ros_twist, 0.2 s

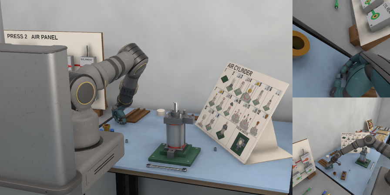R 621 117 800, 14 -10 -98, 55 84 -1, 9, tips 15 24 91, 15 55 92, 5 37 62. Base. Camera -973 -618 1414, 90 35 -27, 35 -94 -2

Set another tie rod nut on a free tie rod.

twist: {linear: {x: 0.000, y: 0.000, z: 0.000}, angular: {x: 0.00, y: 0.00, z: 0.00}}
gripper: {position: 0.004}
thumb: {thumb_x: 0.000, thumb_y: 0.000, thumb_z: 0.000}
index: {index_x: 0.003, index_y: -0.010, index_z: 0.000}
middle: {middle_x: 0.000, middle_y: 0.000, middle_z: 0.000}
cmd_vel: {linear: {x: 0.000, y: 0.000}, angular: {z: 0.00}}
